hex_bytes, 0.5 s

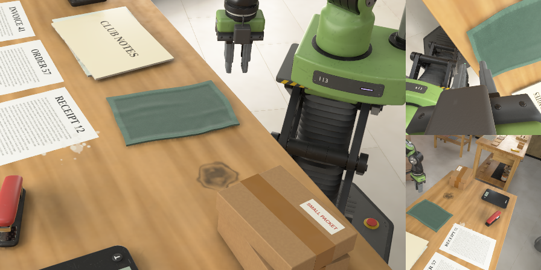R 106 771 1230, 0 100 0, -100 0 -9, 23. Camera 898, 3 62 79, 100 -4 0

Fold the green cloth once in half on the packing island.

668910B3C80580850BC00
